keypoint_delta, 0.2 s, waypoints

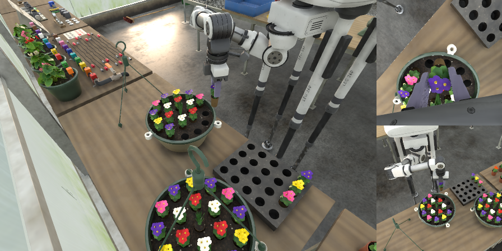R 78 449 592, 0 100 0, 14 0 -99, 33. Base. Camera 1557, -4 73 68, 100 5 0

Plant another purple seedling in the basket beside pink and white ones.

R476504528500499497498499506 B500500500
